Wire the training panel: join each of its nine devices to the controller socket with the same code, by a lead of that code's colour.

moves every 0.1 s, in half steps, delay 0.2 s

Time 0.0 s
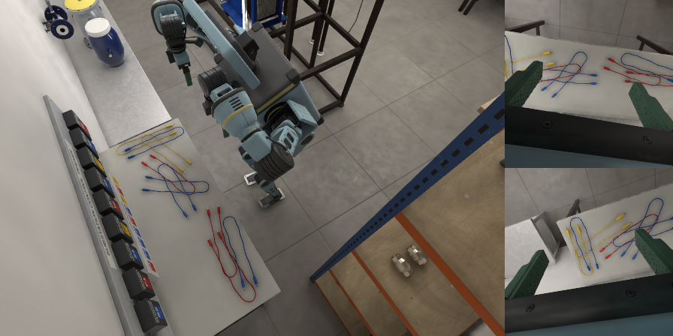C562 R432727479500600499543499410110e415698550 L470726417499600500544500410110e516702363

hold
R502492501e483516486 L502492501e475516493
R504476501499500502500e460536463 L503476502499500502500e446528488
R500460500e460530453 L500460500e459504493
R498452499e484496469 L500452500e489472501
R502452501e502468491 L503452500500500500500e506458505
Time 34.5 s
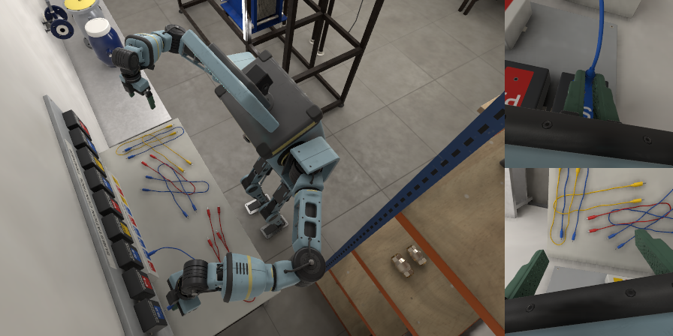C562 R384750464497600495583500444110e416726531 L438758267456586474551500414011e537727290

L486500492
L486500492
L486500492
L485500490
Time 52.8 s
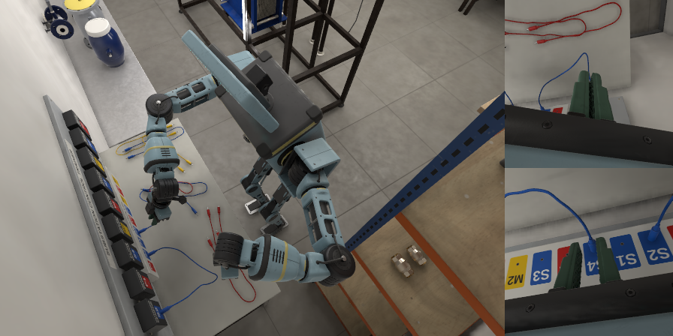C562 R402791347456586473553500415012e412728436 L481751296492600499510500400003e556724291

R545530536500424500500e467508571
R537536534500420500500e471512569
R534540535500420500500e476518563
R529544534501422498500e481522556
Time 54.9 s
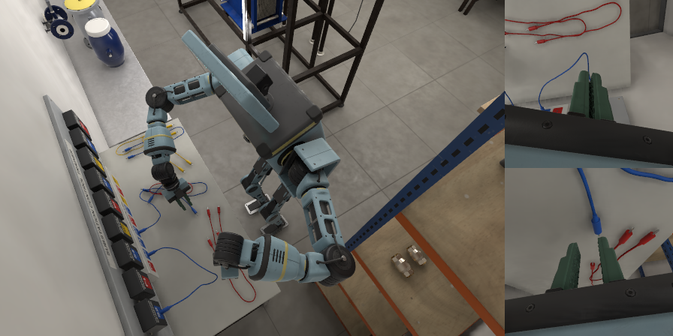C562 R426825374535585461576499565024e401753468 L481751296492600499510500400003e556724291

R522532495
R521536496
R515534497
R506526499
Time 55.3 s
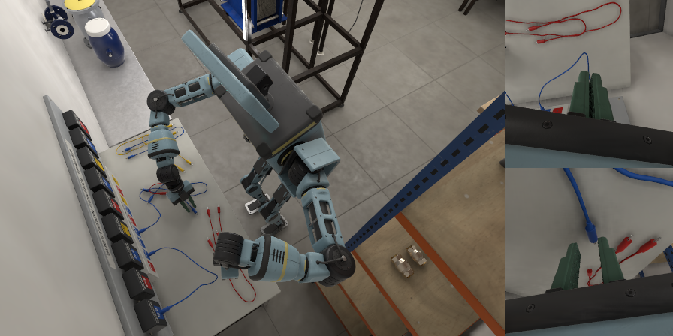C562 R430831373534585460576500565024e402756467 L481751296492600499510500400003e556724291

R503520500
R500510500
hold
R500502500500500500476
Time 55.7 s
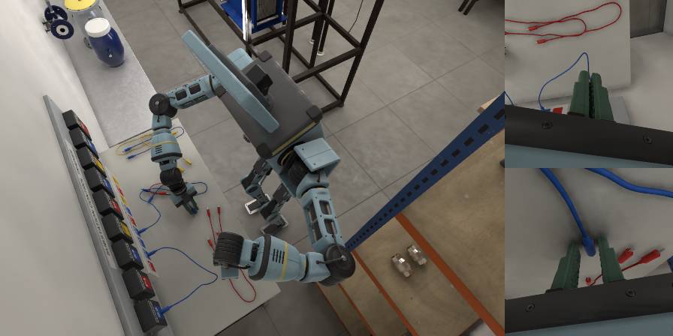C562 R431836372534585460576500565024e403759465 L481750296492600499510500400003e556724291

hold
hold
hold
hold
hold
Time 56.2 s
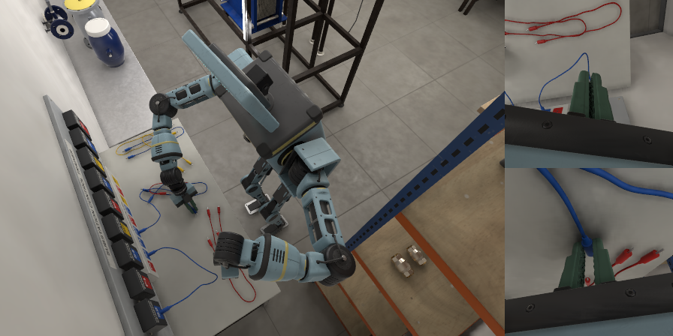C562 R432836373534585460576500565011e403760466 L481750296492600499510500400003e556724291

hold
hold
R504490501e496486499
R510472503500502500500
R516440500502510497500
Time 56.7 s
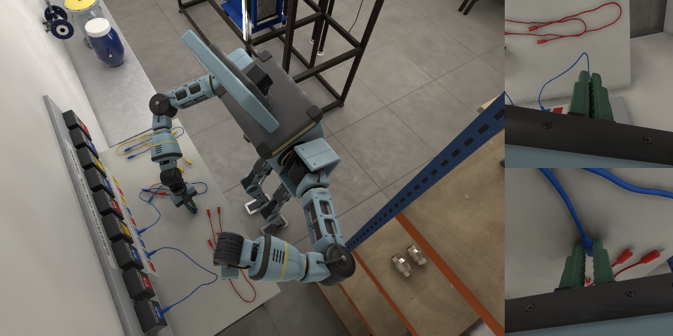C562 R431836373534585460576500565011e403760465 L481751296492600499510500400003e556724291

R520414491505522494500
R512398472507544488500e490434490
R502394453509564482500e495430478
R494390437507574478500e499434469
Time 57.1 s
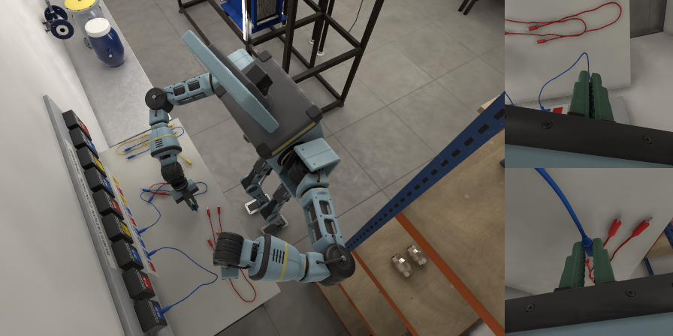C562 R435822371532585458583497556011e401752466 L481750296492600499510500400003e556724291

R495394429506576474500e504442463
R498394425502576471500
R501396422498576470500
R504402421494576469500
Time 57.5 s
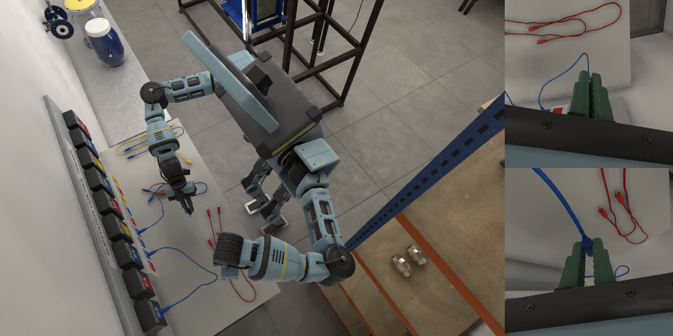C562 R434799358520583448598479505011e401738460 L481751296492600499510500400003e556724291

R505404423491576470500e523456449
R504404421487576472500e528456446
R504406421483574474500e533464439
R497414421479570475500e536474439
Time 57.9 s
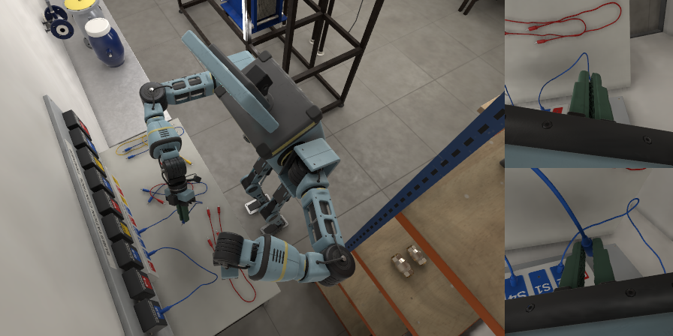C562 R435778341505577437580459456011e404728450 L481750296492600499510500400003e556724291

R484426421478562480500e537482440
R466450424480540487500e531496451
R448482431486518492500
R434504442
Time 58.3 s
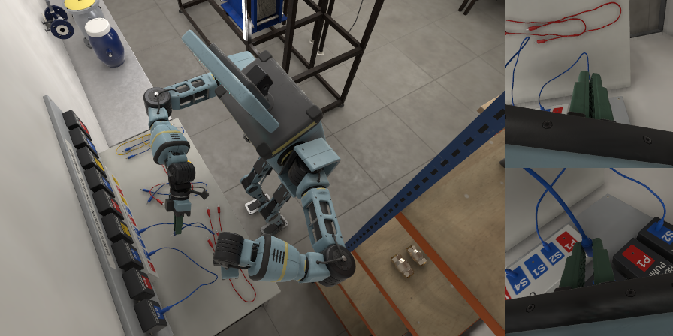C562 R433760324484568428544440433011e412722437 L481751296492600499510500400003e556724291

R429516454
R444514468
R464506481
R482502491
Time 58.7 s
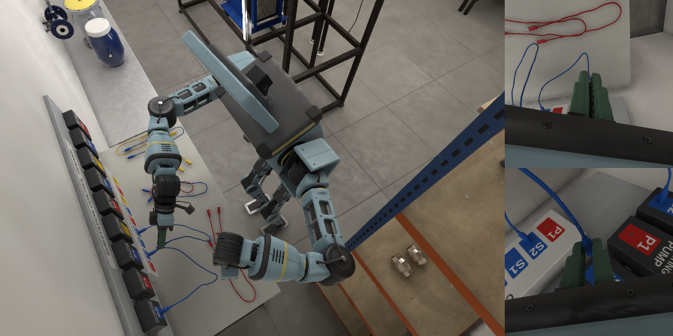C562 R419761312483565426540436434011e416726430 L481751296492600499510500400003e556724291

hold
hold
R500500500500502500500
hold
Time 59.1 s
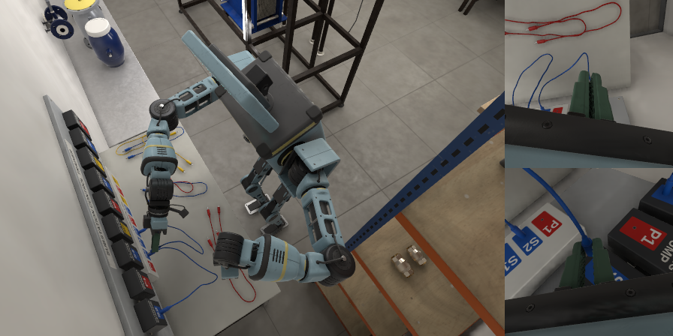C562 R416761311483565426540436434011e417728428 L481750296492600499510500400003e556724291

R500500500500500500500
hold
hold
R492496501
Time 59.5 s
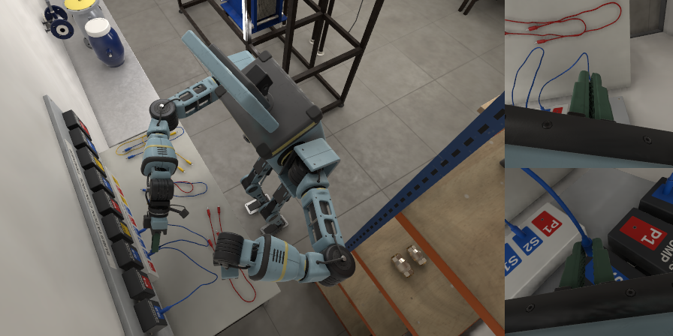C562 R416761311482565426539436434011e417728428 L481751296492600499510500400003e556724291

R483490499e500490503
R477488497
R479490494
R481496492
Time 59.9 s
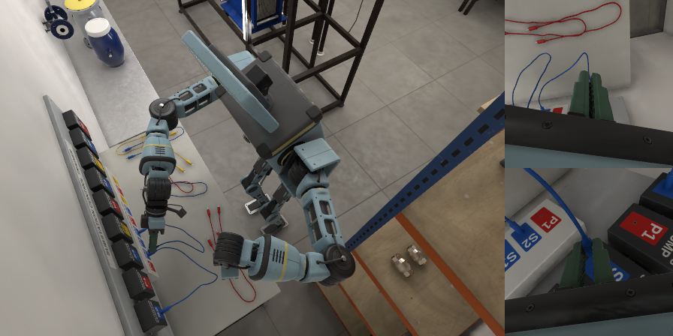C562 R414760310482565426539436434011e417727428 L481750296492600499510500400003e556724291

R482498491
R485500490
R486500492
R486500492
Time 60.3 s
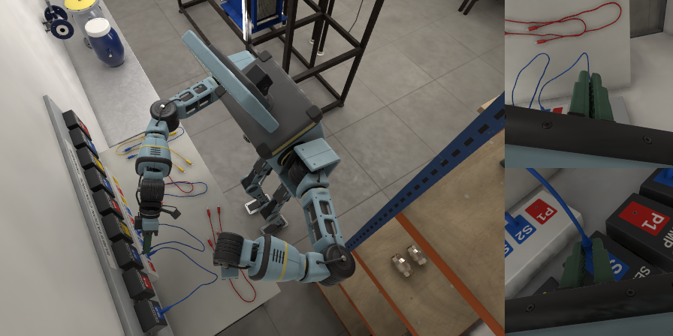C562 R410759309483565426539436434011e418727427 L481751296492600499510500400003e556724291

R486502492
R482502491
R480502489
R479502488
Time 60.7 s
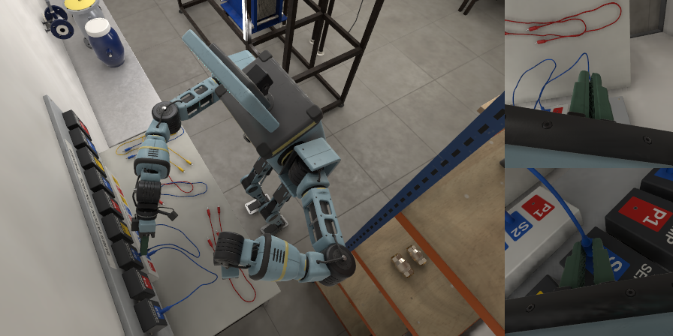C562 R408759307483565426539436434011e420728425 L481750296492600499510500400003e556724291

R476502486
R477502487
hold
hold
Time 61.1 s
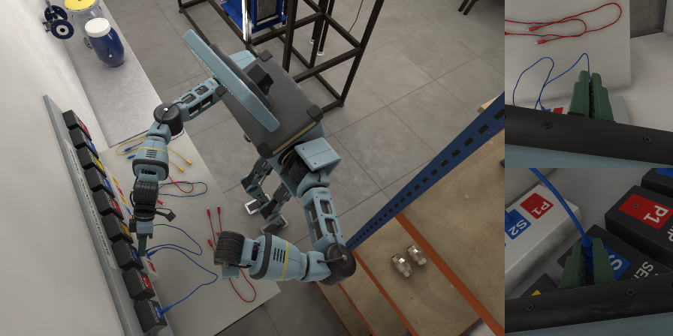C562 R407759307484566427539436434011e421729424 L481750296492600499510500400003e556724291

hold
hold
hold
hold
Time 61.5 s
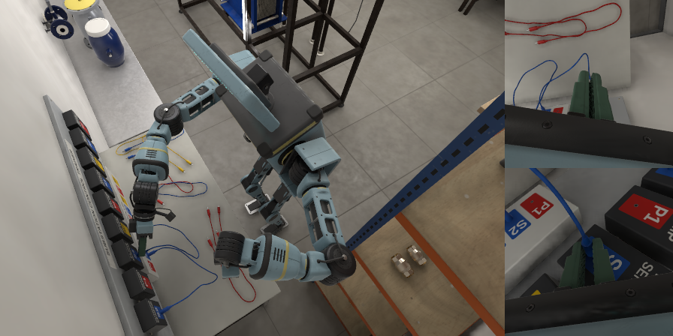C562 R407759307484566427539436434011e421729423 L481750296492600499510500400003e556724291

hold
hold
R487502494
R492502497498502503512
R494502498
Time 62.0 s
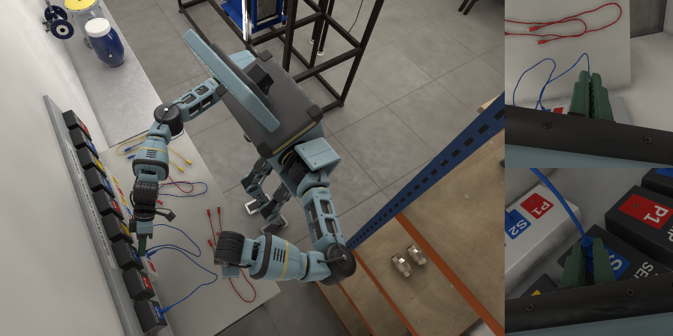C562 R407759307484566427539436434011e421729423 L481750296492600499510500400003e556724291

hold
hold
hold
R502494507
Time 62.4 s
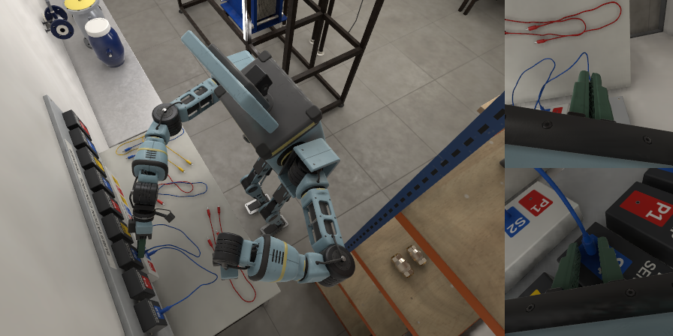C562 R406759306483565426539436434023e421729424 L480751295492600499510500400003e556724290

R504488514
R513476528
R529468541e470468540
R557466550e471458546
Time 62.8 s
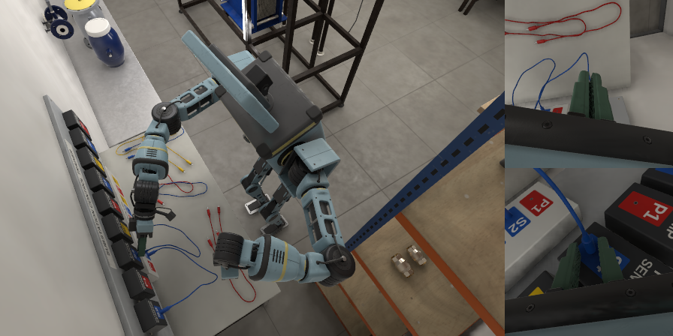C562 R406758308482565426540436434023e419728426 L481751295492600499510500400003e556724291

R581478559503498500483e475462544
R580502573508490503500e471476549
R563532588512478507500e464490561
R540556601517456514500
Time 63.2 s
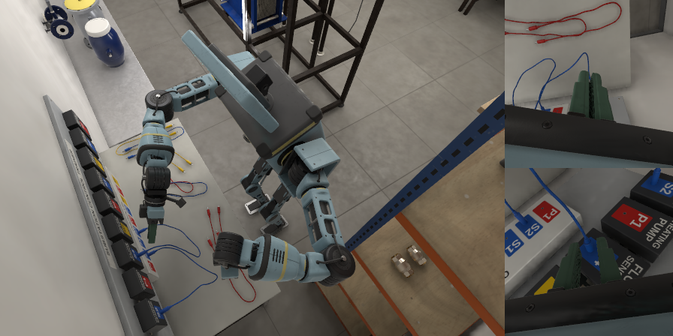C562 R418752318482565426540436434014e414721435 L481750296492600499510500400003e556724291

R522568607519434518500
R508582609519426521500
R501582605517424521500
R491580598513424523500
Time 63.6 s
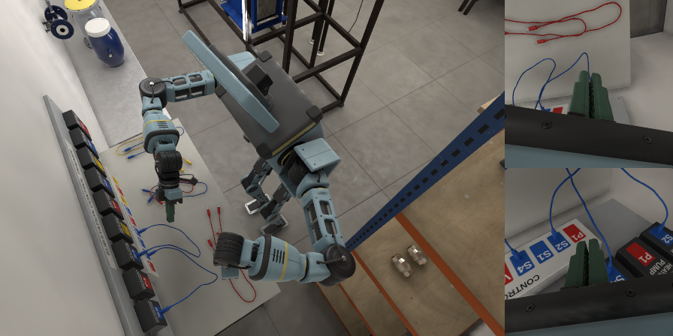C562 R427762339497572431564449443003e405722450 L481750296492600499510500400003e556724291

R483578592510426523500
R479578588504426524500
R474580587501426524500e493546561
R467582581499426524500e497560552
